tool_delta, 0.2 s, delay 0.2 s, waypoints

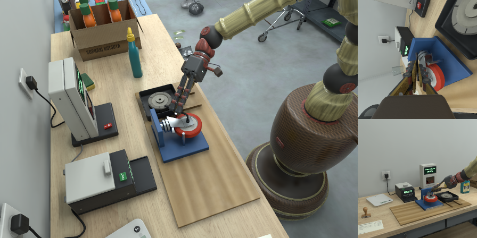R -26 620 573, -45 50 -74, 26 86 43, 5. Camera 754, -3 77 64, 100 3 0

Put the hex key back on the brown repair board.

R499501498499505504495
